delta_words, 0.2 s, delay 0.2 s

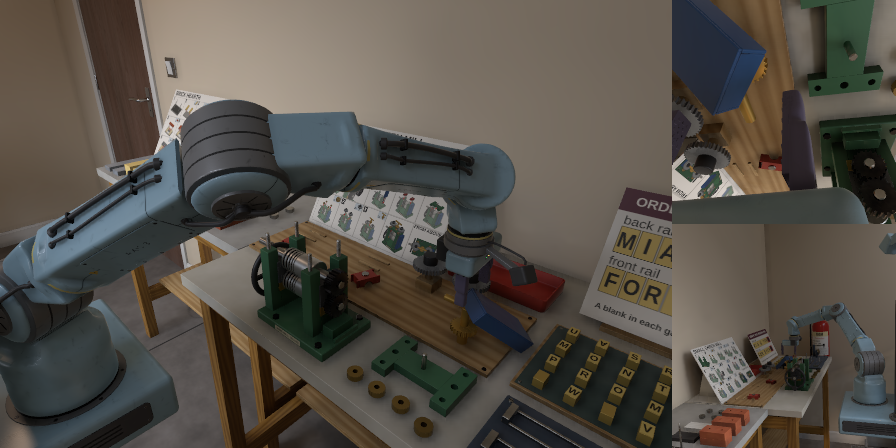R 192 387 557, 3 100 2, -67 4 -74, 72. Base. Camera 1369, 0 42 91, 100 1 0

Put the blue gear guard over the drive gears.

R right 19 down 2 near 5 tipaway 3 ccw 21 tipright 13 B500500500
